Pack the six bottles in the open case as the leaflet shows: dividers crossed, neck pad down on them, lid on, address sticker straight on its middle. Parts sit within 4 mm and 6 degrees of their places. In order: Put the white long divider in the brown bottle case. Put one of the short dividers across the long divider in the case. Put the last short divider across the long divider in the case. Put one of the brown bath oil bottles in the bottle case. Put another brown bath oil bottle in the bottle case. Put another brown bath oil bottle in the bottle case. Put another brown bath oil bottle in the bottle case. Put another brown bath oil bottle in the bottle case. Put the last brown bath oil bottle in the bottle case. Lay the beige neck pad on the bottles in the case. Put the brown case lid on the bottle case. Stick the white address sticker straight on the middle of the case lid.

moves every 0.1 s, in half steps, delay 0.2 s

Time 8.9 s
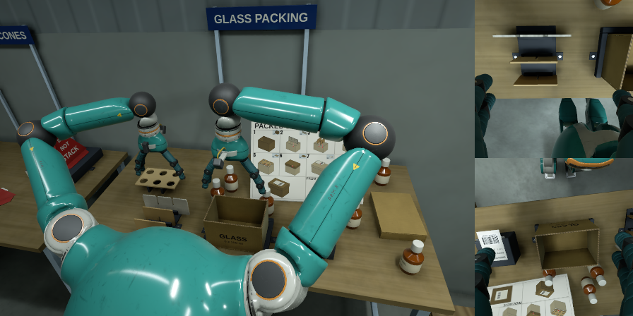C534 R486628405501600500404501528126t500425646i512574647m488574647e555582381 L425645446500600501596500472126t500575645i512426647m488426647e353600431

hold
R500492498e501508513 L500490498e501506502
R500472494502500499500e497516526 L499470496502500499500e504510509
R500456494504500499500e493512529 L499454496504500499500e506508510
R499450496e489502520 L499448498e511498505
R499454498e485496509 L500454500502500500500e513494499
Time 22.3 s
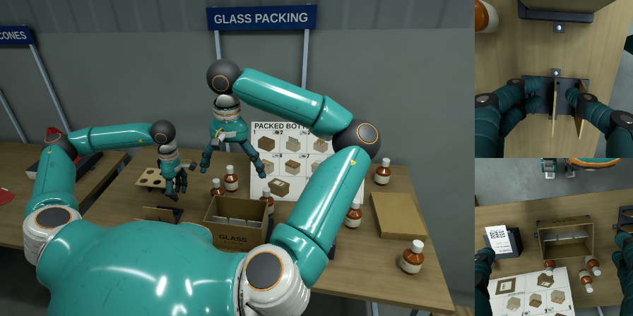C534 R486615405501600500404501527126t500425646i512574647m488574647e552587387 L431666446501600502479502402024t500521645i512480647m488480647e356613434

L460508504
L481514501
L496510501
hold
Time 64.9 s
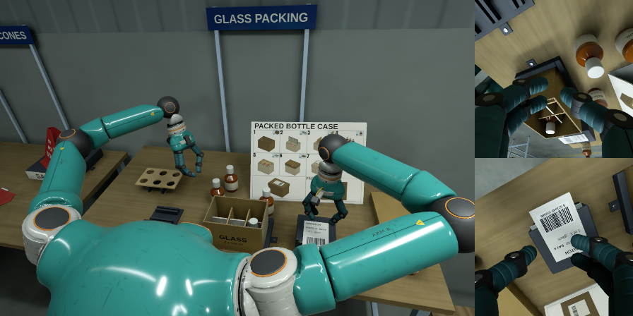C534 R553666409499600500415499552037t500472646i512526647m488527647e584603340 L448659466526593476567500574013t500515645i512486647m488486647e370613439

R616500474500478498500
R614502475500478498500
R614502475499480498500
R612502475499482498500
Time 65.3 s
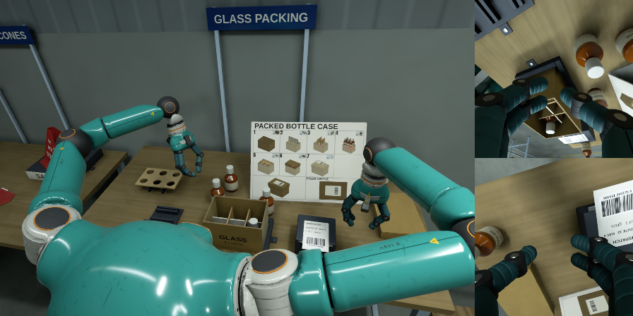C534 R576666403499600501408499539037t500472646i512526647m488527647e584602330 L448659466526593476567500574013t500515645i512486647m488486647e370613439

R605502477500484498500
R596502479500486500500
R581502481500488498500
R561504487500490498500e501498504
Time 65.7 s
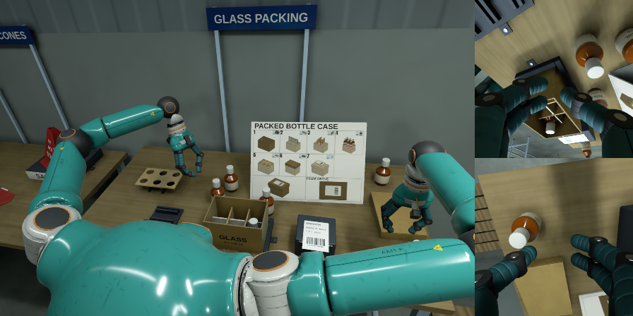C534 R602666397499600500403499526037t500472646i512526647m488527647e584602325 L448659466526593476567500574013t500515645i512486647m488486647e370613439

R537508493
R517512498
hold
hold
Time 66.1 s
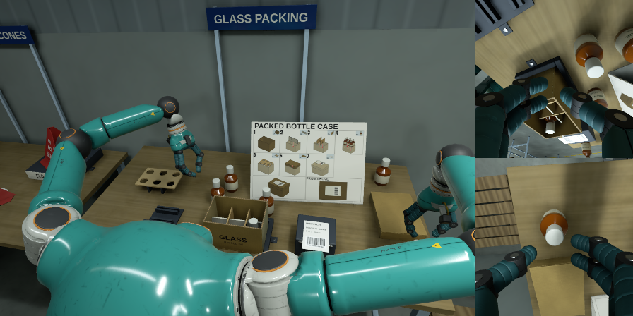C534 R612668395499600500402499521037t500472646i512526647m488527647e585603326 L448659466526593476567500574013t500515645i512486647m488486647e371613439

hold
hold
hold
R500520502500498500500t500503499i500498499m500498499
R497540503t500507498i500495499m500495499
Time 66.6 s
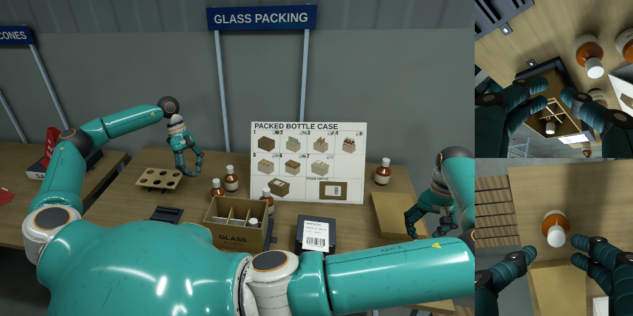C534 R612669395500600500402500521037t500472646i512526647m488527647e585603326 L448659466526593476567500574013t500515645i512486647m488486647e371613439

R497546503t500503500i500499500m500498500
R500540502500500498500t500505499i500496500m500496500
R500530502t500498501i500501501m500500501
R500520500t500503500i500497500m500497500
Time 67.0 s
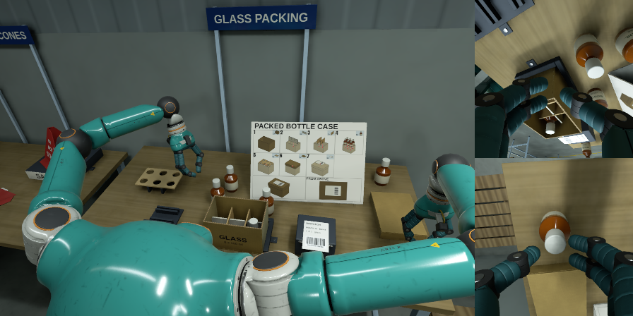C534 R611676396500600500402500521030t500477645i512524646m488524646e585605327 L448659466526593476567500574013t500515645i512486647m488486647e371613439

R500512500t500503500i500496500m500496500
Rt500504500i500495500m500495500
Rt500504500i500495500m500495500
Rt500499500i500496500m500500501
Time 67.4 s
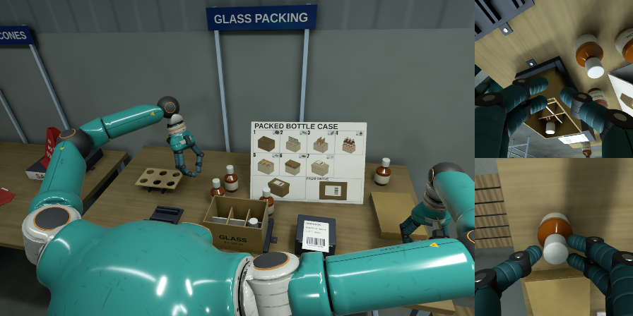C534 R611680396500600500402500520024t500479645i512521646m488520646e585606327 L448659466526593476567500574013t500515645i512486647m488486647e371613439

Rt500500501i500499500m500499500
Rt500509497i500494498m500493497
Rt500518493i500488496m500486495
R500496500
R495476503i500488496m500487496
R484454506t500517493i500487495m500486495
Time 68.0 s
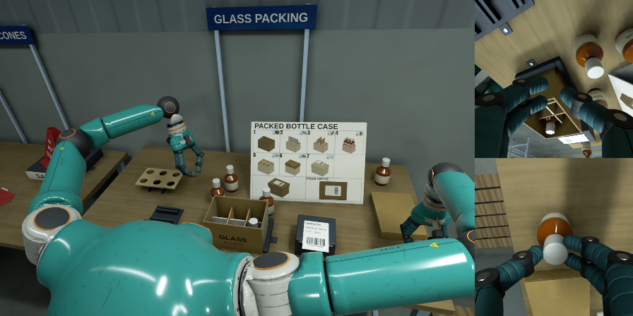C534 R611680396500600500402500520019t500481645i512518646m488518646e585606327 L448659466526593476567500574013t500515645i512486647m488486647e371613439

R455440515500496500500t500519492i500485494m500484494
R428438525500492500500t500520491m500483494
R409444533500488500500t500522490i500483493m500481493
R400452536500482502500
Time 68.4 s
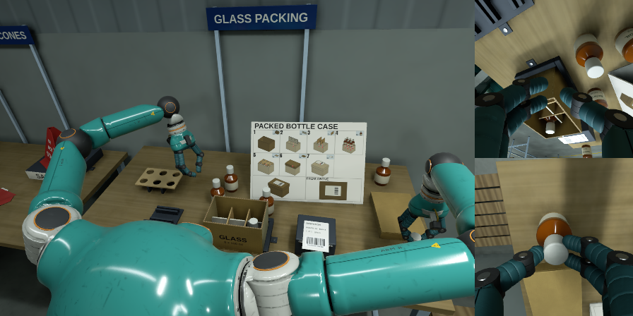C534 R604670398501600500402501518018t500482645i512517646m488518646e585603326 L448659466526593476567500574013t500515645i512486647m488486647e371613439

R398460538500478502500e498494531
R396462537500478500500e497492536
R394462537500476500500e496496548
R394464537500474502500e494498556
